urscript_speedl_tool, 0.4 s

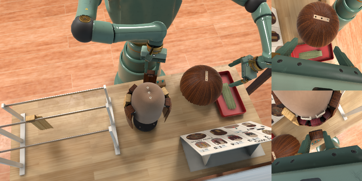R 77 892 530, -6 94 -33, -99 -1 14, 37. L 493 969 553, -49 87 9, 18 0 98, 110. Base. Camera 1205, 0 90 43, 100 0 0

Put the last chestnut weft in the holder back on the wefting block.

speedl(in_tool([0.007, -0.057, 0.001, -0.11, 0.00, 0.37]), a=5) # right
rq_move(192) # right
speedl(in_tool([0.000, 0.000, 0.000, 0.00, 0.00, 0.00]), a=5) # left
rq_move(0) # left
set_base([0.000, 0.000, 0.000])
